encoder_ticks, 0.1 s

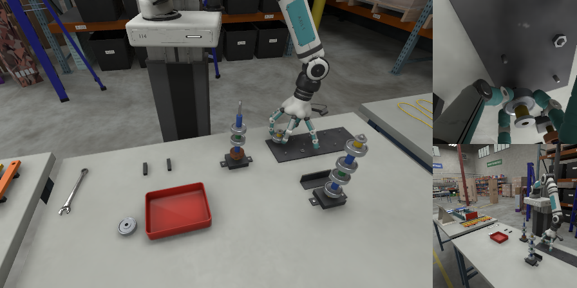R joints -67 63 85 -21 42 137, 329 482 32, 17 -22 -96, 58 -77 28, 50, tips 0 5 138, 110 -36 130, 29 37 147, -29 38 147, -110 -36 130. Torso joints 767. Base. Camera 999 274 575, -74 -6 -67, -7 100 -1
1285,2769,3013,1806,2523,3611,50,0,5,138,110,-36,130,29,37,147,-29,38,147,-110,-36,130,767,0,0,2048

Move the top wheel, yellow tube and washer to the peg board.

1286,2784,3008,1803,2507,3610,35,0,4,138,111,-36,129,20,34,146,-19,35,146,-111,-36,129,767,0,0,2048
